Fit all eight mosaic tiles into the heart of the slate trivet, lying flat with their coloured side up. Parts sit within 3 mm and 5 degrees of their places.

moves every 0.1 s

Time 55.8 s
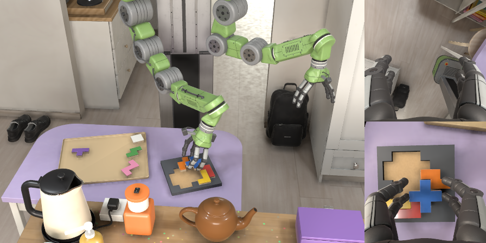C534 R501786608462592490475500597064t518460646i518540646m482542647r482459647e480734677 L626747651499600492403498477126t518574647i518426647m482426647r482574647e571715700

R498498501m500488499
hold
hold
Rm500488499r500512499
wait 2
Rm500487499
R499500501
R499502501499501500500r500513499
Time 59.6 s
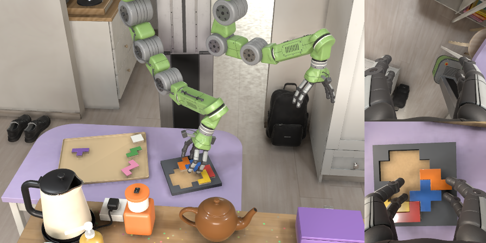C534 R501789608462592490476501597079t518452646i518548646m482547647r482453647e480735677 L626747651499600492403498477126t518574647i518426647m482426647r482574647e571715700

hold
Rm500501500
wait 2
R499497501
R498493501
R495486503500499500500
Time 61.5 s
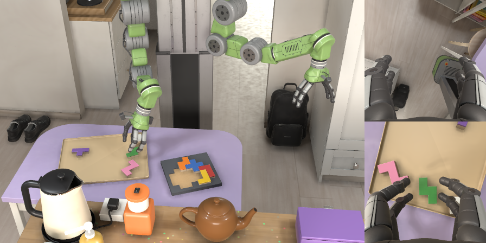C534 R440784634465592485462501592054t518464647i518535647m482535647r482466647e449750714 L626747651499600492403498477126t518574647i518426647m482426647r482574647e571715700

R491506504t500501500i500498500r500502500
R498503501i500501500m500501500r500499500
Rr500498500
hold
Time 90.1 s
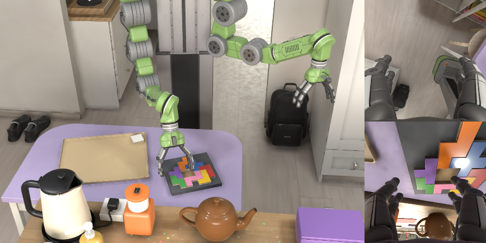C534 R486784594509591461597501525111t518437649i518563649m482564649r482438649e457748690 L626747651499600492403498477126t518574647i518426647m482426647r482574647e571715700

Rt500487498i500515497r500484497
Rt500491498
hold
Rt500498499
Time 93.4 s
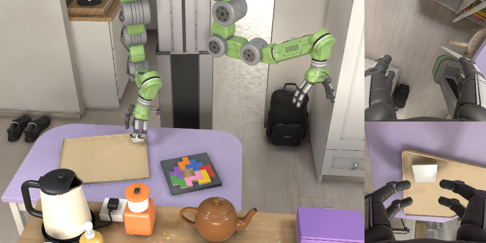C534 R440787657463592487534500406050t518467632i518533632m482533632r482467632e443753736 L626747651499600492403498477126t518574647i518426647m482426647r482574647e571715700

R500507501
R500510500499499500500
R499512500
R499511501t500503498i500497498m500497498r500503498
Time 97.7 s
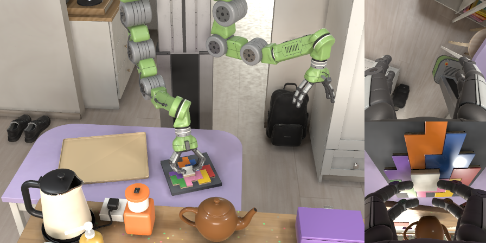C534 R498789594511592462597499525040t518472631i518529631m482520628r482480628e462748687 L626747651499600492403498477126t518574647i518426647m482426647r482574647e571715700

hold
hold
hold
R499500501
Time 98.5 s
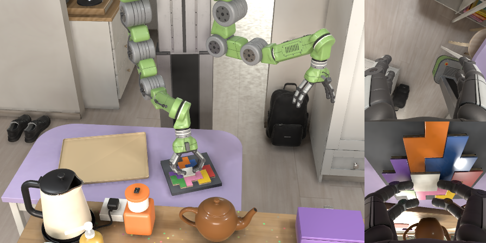C534 R498791594511592462597499525040t518472631i518529631m482520628r482480628e462749688 L626747651499600492403498477126t518574647i518426647m482426647r482574647e571715700

R499500501t500502499i500498499
Rt500499500i500501500m500501500r500499500
R499499501t500498500i500502500m500502500r500498500
Rt500497500i500503500m500503500r500497500
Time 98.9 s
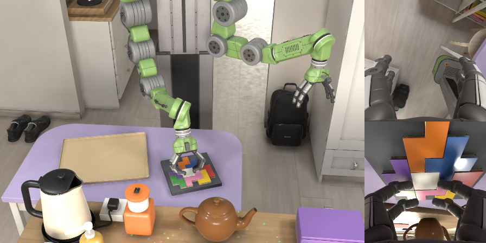C534 R498791594511592462597499525042t518471631i518530631m482521628r482479628e462749688 L626747651499600492403498477126t518574647i518426647m482426647r482574647e571715700

Rt500495500i500506503m500510501r500490501
Rt500497500i500504502m500510502r500491502
Ri500502500r500492502
hold
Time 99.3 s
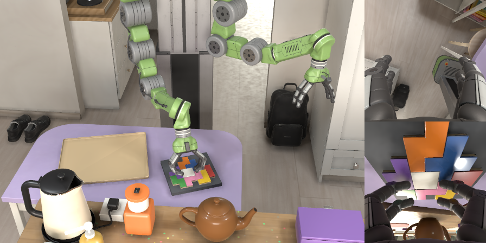C534 R498790594511592462597499525049t518468631i518533632m482530630r482469630e462749688 L626747651499600492403498477126t518574647i518426647m482426647r482574647e571715700

Rm500502501
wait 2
R499497501
R499493501
R499484501i500499499
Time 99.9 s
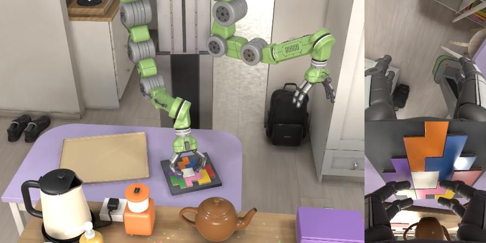C534 R498789594511592462597499525049t518468631i518533631m482532631r482468630e462748688 L626747651499600492403498477126t518574647i518426647m482426647r482574647e571715700

R498476503t500499502i500502503m500503504r500497504
R496467509t500495508i500508511m500505510r500492511
R493464517t500489515i500512515m500513515r500487515
R488466528t500490512
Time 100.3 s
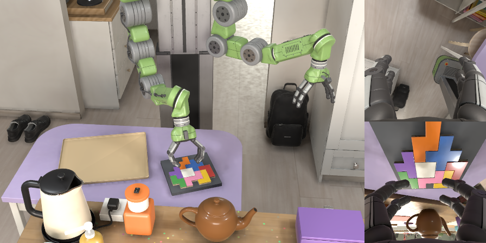C534 R497777597511592461597499525064t518462640i518541642m482539641r482459641e462747688 L626747651499600492403498477126t518574647i518426647m482426647r482574647e571715700

R485471536i500505505m500507506
R484480537t500496502r500499502
R486489533t500499500
R490497523t500499500
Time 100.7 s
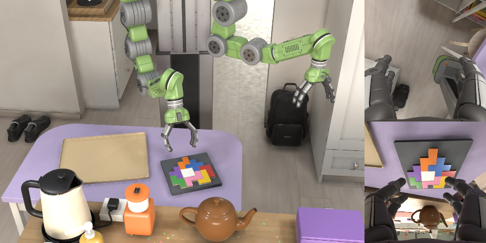C534 R491768612511591461597499525076t518455647i518546647m482546647r482454647e458749698 L626747651499600492403498477126t518574647i518426647m482426647r482574647e571715700

R495500512
R498501505t500499500
hold
R499499501
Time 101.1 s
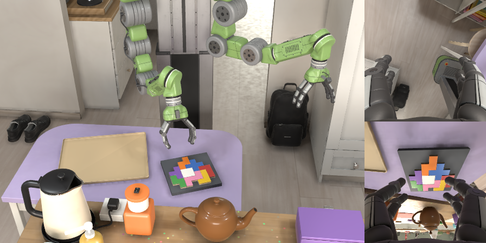C534 R490768615511592462597499525076t518454647i518547647m482546647r482454647e457750700 L626747651499600492403498477126t518574647i518426647m482426647r482574647e571715700

hold
hold
hold
hold
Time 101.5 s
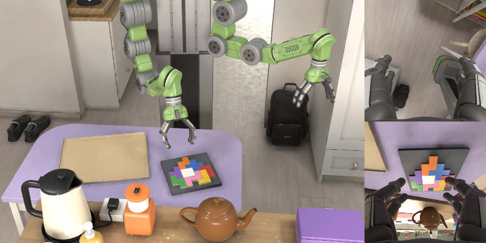C534 R490768615511592462597499525076t518454647i518547647m482546647r482454647e457749700 L626747651499600492403498477126t518574647i518426647m482426647r482574647e571715700

hold
hold
hold
hold
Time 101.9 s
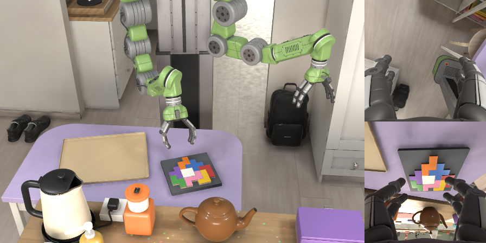C534 R490768615511592462597499525076t518454647i518547647m482546647r482454647e457749700 L626747651499600492403498477126t518574647i518426647m482426647r482574647e571715700

done
